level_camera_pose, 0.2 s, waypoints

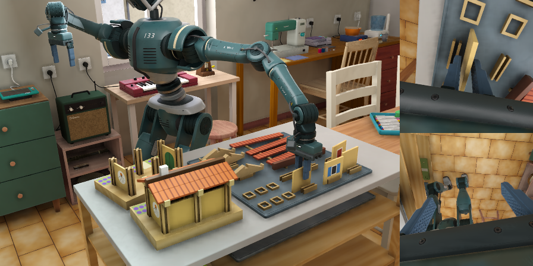R -580 362 1726, 0 100 0, -76 0 65, 110. L 311 653 1214, 0 100 0, -60 0 80, 19. Base. Camera 718, -1 38 93, 100 4 0
R355591682500600500424500565110 L578663554500600500440500580019 B500500500

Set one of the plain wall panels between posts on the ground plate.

L578663553500600500439500579002
